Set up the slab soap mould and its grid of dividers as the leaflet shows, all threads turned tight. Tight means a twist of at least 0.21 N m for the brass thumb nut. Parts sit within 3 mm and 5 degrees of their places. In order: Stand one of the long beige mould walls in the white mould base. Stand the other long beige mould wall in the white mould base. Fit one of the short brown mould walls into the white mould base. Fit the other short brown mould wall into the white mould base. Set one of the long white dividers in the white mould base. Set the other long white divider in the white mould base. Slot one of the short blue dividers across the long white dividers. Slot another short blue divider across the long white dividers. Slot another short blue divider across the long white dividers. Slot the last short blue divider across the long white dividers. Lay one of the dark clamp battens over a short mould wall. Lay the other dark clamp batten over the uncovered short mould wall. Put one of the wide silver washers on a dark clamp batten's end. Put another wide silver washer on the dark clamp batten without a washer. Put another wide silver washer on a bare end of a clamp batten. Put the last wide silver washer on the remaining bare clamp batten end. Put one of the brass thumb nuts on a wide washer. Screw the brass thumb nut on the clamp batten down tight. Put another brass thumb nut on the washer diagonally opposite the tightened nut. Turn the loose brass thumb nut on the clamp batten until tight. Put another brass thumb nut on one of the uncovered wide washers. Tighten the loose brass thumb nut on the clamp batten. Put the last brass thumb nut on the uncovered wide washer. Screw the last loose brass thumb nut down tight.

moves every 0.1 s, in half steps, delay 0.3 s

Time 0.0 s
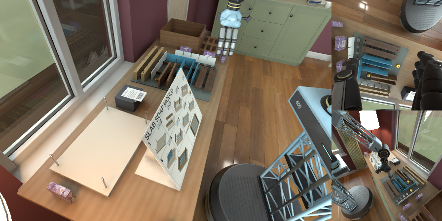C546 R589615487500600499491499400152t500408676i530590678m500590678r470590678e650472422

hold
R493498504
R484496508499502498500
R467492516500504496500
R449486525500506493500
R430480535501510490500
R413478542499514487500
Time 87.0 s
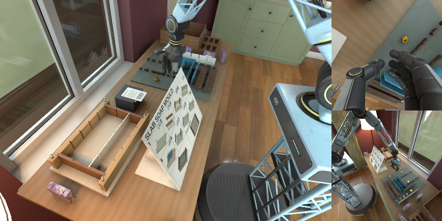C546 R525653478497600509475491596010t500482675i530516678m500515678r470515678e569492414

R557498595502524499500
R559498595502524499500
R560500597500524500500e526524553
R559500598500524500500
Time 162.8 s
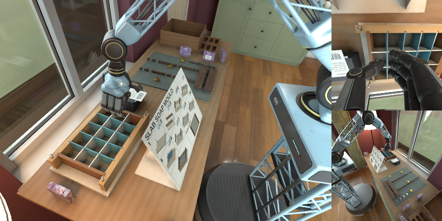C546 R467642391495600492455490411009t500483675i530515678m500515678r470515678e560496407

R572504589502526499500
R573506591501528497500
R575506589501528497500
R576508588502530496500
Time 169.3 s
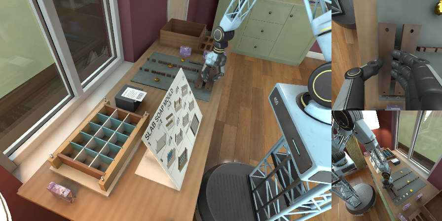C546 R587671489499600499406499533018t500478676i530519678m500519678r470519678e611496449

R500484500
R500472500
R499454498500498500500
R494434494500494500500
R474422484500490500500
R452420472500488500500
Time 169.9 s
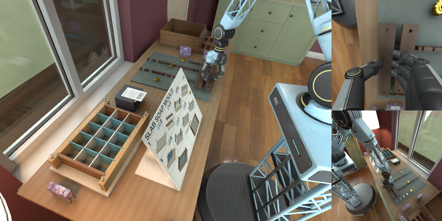C546 R587667489499600499406499533018t500478676i530519678m500519678r470519678e612492446

R427440460500486500500
R412460451500484500500
R404478444500484500500
R402486443500482500500
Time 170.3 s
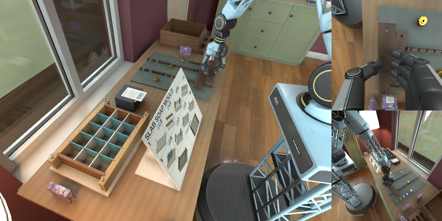C546 R580652485498600500404499527018t500478676i530519678m500519678r470519678e612482434

R401490443498482501500
R401490443498480501500
R401488443500480500500
R400488442500480500500
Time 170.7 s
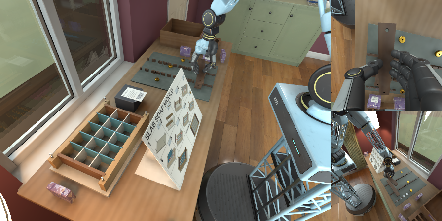C546 R560647474499600500401499514018t500478676i530519678m500519678r470519678e602480427

R401488443500480500500
R403490445500478500500
R402488443501476502500
R402488441501476502500
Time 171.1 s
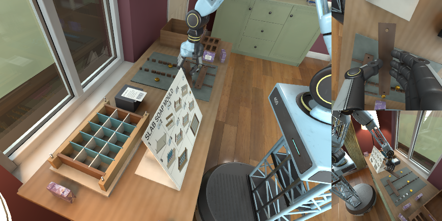C546 R540645461499600499400499500018t500478676i530519678m500519678r470519678e592481421

R405488441500478500500
R405488438500478500500
R408490435499476503500
R411488430499476503500
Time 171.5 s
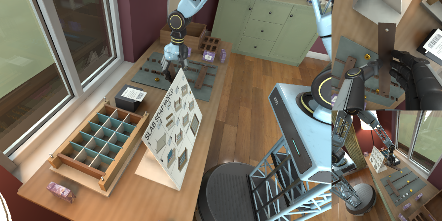C546 R519643449499600499401499483018t500478676i530519678m500519678r470519678e583483416

R415488427500476500500
R416488422500476500500
R422488417501476502500
R430488414501476502500
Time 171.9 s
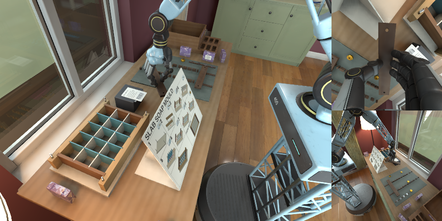C546 R500641435499600499406499467018t500478676i530519678m500519678r470519678e574486411

R434488409501476502500
R436490406500476500500e467512472
R441488405500476500500e468512471
R447488400500476500500e469512465
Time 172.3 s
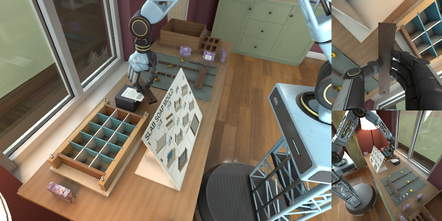C546 R485638418499600499413499450018t500478676i530519678m500519678r470519678e566488404

R451488398501478502500
R451488395499478503500
R452488397498478501500
R453490399500478500500
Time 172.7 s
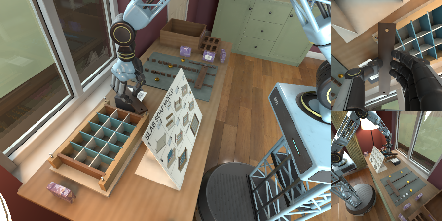C546 R473636397500600499423499436018t500478676i530519678m500519678r470519678e560491396

R452490397500478500500
R454488396501478502500
R455488398501480502500
R455488398500482500500
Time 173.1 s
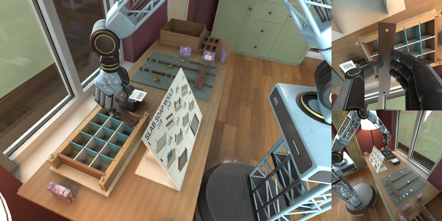C546 R463634376499600499434499425018t500478676i530519678m500519678r470519678e553494388

R452490397498482501500
R452490397498482501500
R455496398500482500500
R455508400501484502500
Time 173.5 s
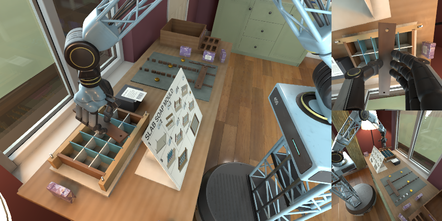C546 R453631354500600500446499416018t500478676i530519678m500519678r470519678e546499378

R462536415501486502500
R472558437498488501500
R484562465498490501500
R492552488499494503500e480532499
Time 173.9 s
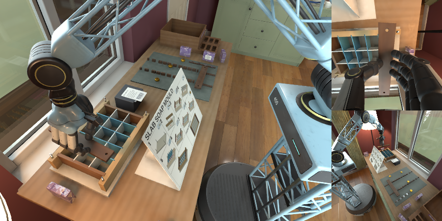C546 R444632333500600500457499410018t500478676i530519678m500519678r470519678e538508367

R499530498
R500516500
hold
hold
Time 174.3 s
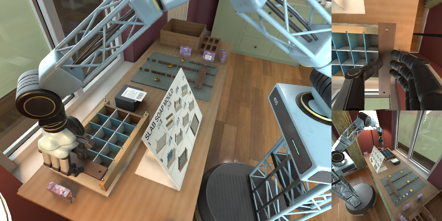C546 R441643326500600499462499408018t500478676i530519678m500519678r470519678e534515365

hold
R501500502
hold
hold
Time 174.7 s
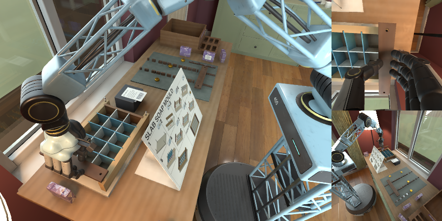C546 R441645326499600499462499407018t500478676i530519678m500519678r470519678e533516365

R501500502
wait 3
R500500500501498497500
R499506498
R497510499
R497512499499500498500
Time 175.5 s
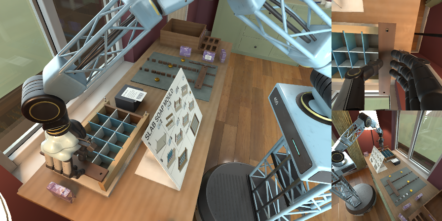C546 R441645326499600499463499407018t500478676i530519678m500519678r470519678e533516365

R500510500
R500508500
R500506500
R500506500
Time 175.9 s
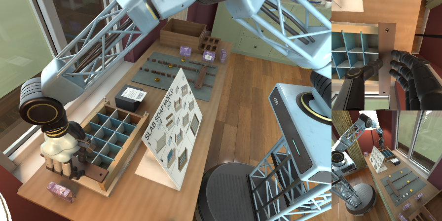C546 R440648326501600499463499407018t500478676i530519678m500519678r470519678e531519365

R500510500
R500512500
R500512500
R500510500
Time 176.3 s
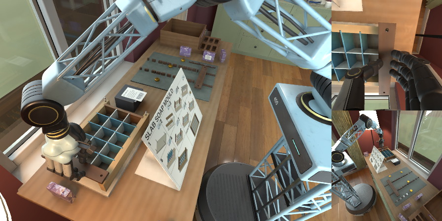C546 R440650326501600499463499407018t500478676i530519678m500519678r470519678e531520365

R502510499
R502512499
R501512502
R500512500
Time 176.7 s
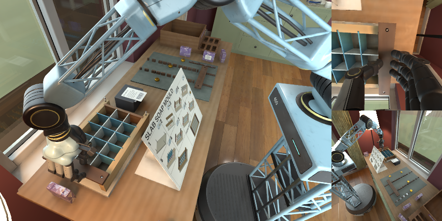C546 R440652326501600499463499407018t500478676i530519678m500519678r470519678e530521365

R500510500
R500510500
R500510500
hold
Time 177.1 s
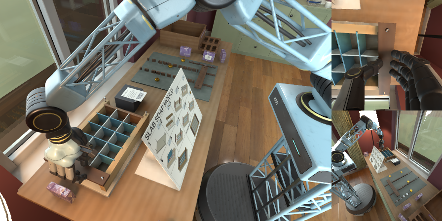C546 R440655326501600499463499407018t500478676i530519678m500519678r470519678e529522364

R500500500
hold
hold
hold
hold
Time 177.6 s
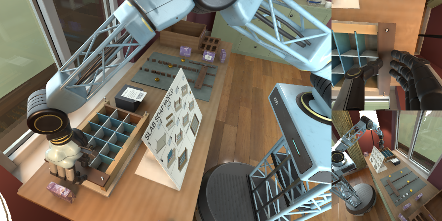C546 R440656326501600499463499407018t500478676i530519678m500519678r470519678e529523364

hold
R501500502502500499500i500485494
R501502502t500521491i500489496m500490496r500489496
R500500500t500507496i500498498m500498498r500497498
Rt500497500i500503500m500503500r500503500
R500498500t500496500i500504500m500504500r500504500
R500494500t500495500i500504500m500504500r500504500
R500486500t500497500
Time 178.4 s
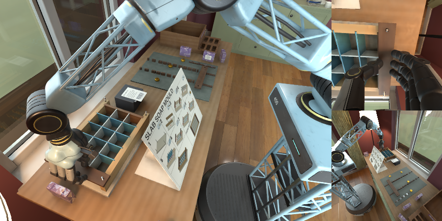C546 R440656326501600500463500407019t500478675i530520678m500520678r470520678e529523364

R500474500i500501500m500501500r500501500
R501452502500504500500
R502434503500506500500
R507414510500510500500
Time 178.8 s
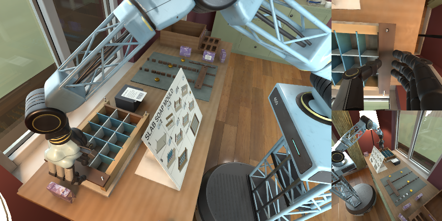C546 R440653326501600500463500407026t500474676i530524678m500524678r470524678e530521364

R511402519500512500500
R522402536500514500500
R531414554500514500500
R541444576499516498500
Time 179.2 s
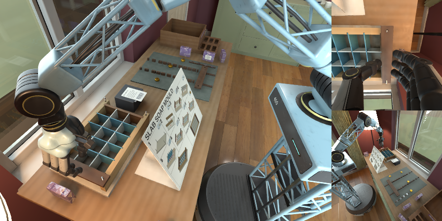C546 R441639327501600500458500409026t500474676i530524678m500524678r470524678e534515365

R549474590499518498500
R554496598499518498500
R555502600502518499500
R556506600502518499500
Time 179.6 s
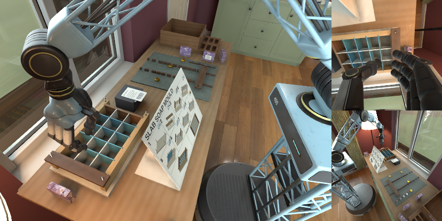C546 R449624343500600499446499416026t500474676i530524678m500524678r470524678e546498373

R557508599500520500500
R557506599499520498500e541474547
R555504600499520498500e540476545
R554506598502520499500e538478539
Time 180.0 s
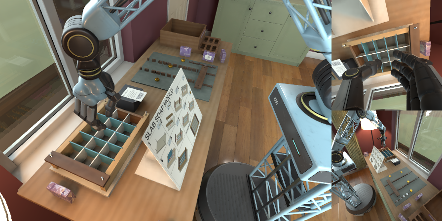C546 R461625363500600499435499424026t500474676i530524678m500524678r470524678e555490382

R554506598502522499500e538478535
R556506597500522500500
R557506599500522500500
R560506597502522499500
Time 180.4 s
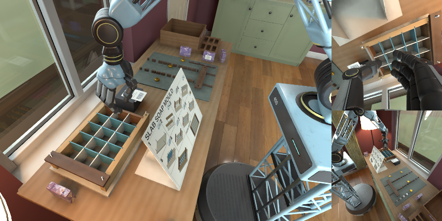C546 R472626384500600499425500434026t500474676i530524678m500524678r470524678e563485390

R564506594502522499500
R563504593500522500500
R567506592500524500500
R569506591500524500500
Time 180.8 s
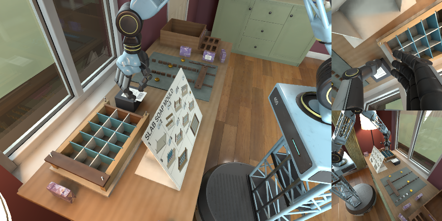C546 R485627404500600500415499447026t500474676i530524678m500524678r470524678e572481397

R571506587500522500500
R573506586502522499500
R576506584502522499500
R576506581500522500500
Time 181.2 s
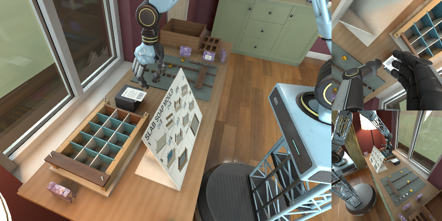C546 R497628421499600499408499461026t500474676i530524678m500524678r470524678e578479402

R581506581500524500500
R583506579502522499500
R585506576501522497500
R582506575500522500500
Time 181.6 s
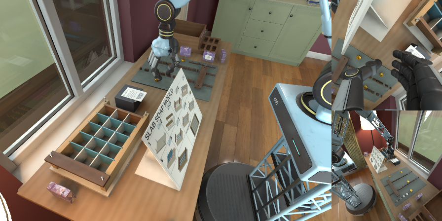C546 R515630441499600500402499478026t500474676i530524678m500524678r470524678e588476408

R583506577500522500500
R586506577500520500500
R584504574502520499500
R585506575502520499500
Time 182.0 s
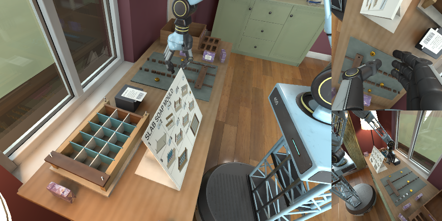C546 R530631455499600500400499492026t500474676i530524678m500524678r470524678e593475412

R585506576502520499500
R585506575500518500500
R584508574500518500500
R580524572500518500500
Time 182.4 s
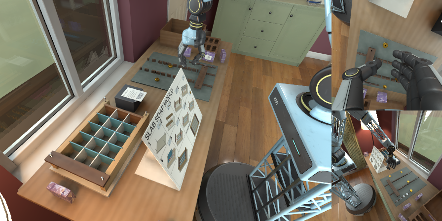C546 R547632471499600500400499507026t500474676i530524678m500524678r470524678e601475417

R572544567502518499500e521528553
R557570553502516499500e507540560
R543590539502514499500
R525600522500512500500
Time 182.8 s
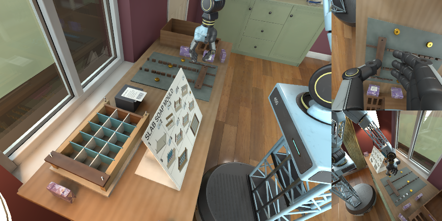C546 R566637488499600500402499522026t500474676i530524678m500524678r470524678e609478428

R513598513500512500500
R506580506503510501500
R503556501503506501500
R499530498
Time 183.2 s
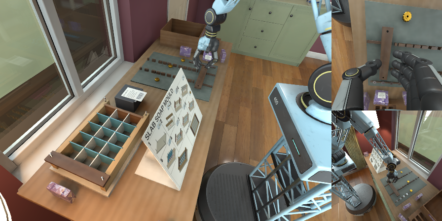C546 R573657494499600499405499531026t500474676i530524678m500524678r470524678e606490441

R500516500
hold
hold
hold
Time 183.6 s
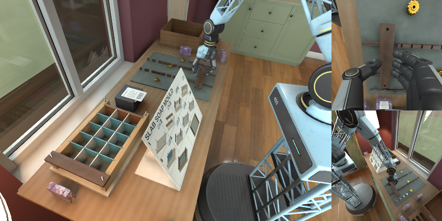C546 R573665495499600500406499533026t500474676i530524678m500524678r470524678e603495445

hold
hold
hold
R499498498
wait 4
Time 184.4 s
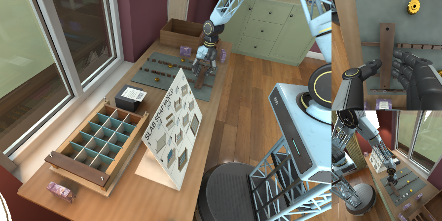C546 R573665495499600501406499533026t500474676i530524678m500524678r470524678e603495445

R501504497
R501510497
R499512498499500498500
R500512500
R500510500
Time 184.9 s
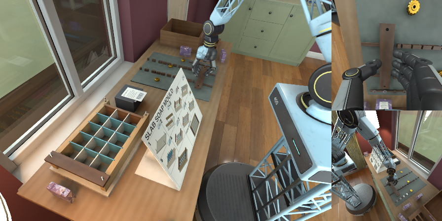C546 R573666494499600501406499533026t500474676i530524678m500524678r470524678e603496445

R502510499
R500512500
R500512500
R500512500
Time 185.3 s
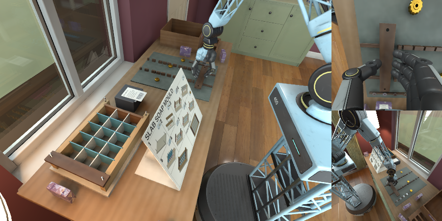C546 R573669494500600500406500533026t500474676i530524678m500524678r470524678e601498446

R500512500
R500512500
R500510500
R500498500
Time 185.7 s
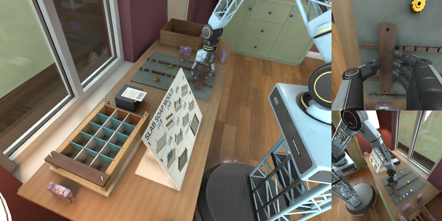C546 R573672494500600500406500533026t500474676i530524678m500524678r470524678e601499448

R500498500
Rt500500501
hold
hold
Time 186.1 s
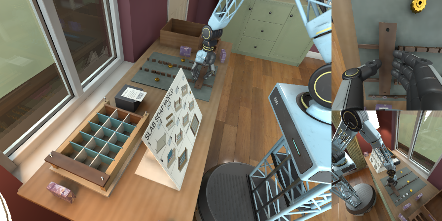C546 R573672494500600500406500533026t500474675i530524678m500524678r470524678e601500448

hold
Rt500503500i500498500m500498500r500498500
Rt500506500i500495500m500495500r500495500
hold
Rt500506500i500495500m500495500r500495500
Rt500506500i500498500m500500499r500500499
Rt500502499m500498499r500498499
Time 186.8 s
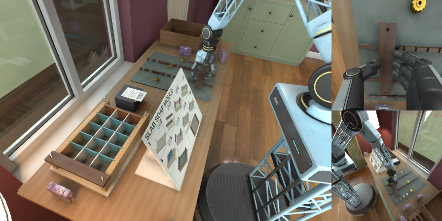C546 R573672494500600500406500533021t500477676i530522678m500521678r470522678e601499448

Rt500512494i500493497m500493497r500492497
Rt500522489i500487495m500487495r500486495
Rt500529486i500484494m500483494r500483494
R502500499
R502494499
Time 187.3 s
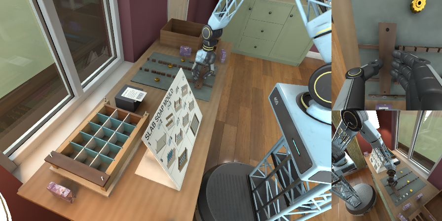C546 R573671494500600500406500533018t500479676i530520678m500521678r470521678e601499448

R502482499
R500468500500498500500
R498448497500494500500
R490430492500490500500
R473418477500484500500
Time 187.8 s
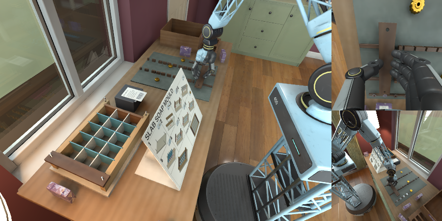C546 R573668494500600500406500533018t500479676i530520678m500521678r470521678e602497446

R455422458499478498500
R435440443499474498500
R421460433500470500500
R415474427500468500500
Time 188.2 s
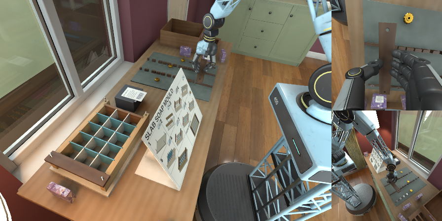C546 R568653489500600500403500522018t500479676i530520678m500521678r470521678e604487437

R412480424499468498500
R412482424499466498500
R412484424498464501500
R415484424498462501500
